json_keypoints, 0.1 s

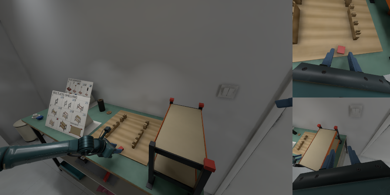R 406 -327 449, 75 14 -65, 21 -98 2, 40. L 472 252 49, 55 -32 -77, -51 -86 0, 43. Base. Head 10 26. Camera 120 16 575, 88 15 -44, 17 -99 0
{"right": {"points": [316.1, -343.7, 526.7, 399.6, -297.3, 448.2, 412.0, -355.7, 449.6]}, "left": {"points": [406.0, 290.6, 141.5, 455.9, 224.5, 49.1, 488.2, 278.7, 49.4]}, "base": [0.0, 0.0, 0.000], "head": [0.170, 0.456]}

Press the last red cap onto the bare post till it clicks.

{"right": {"points": [316.2, -343.7, 526.7, 399.7, -297.2, 448.3, 412.1, -355.7, 449.6]}, "left": {"points": [417.5, 283.3, 124.4, 467.5, 217.4, 31.9, 499.7, 271.5, 32.3]}, "base": [0.0, -0.1, 0.000]}
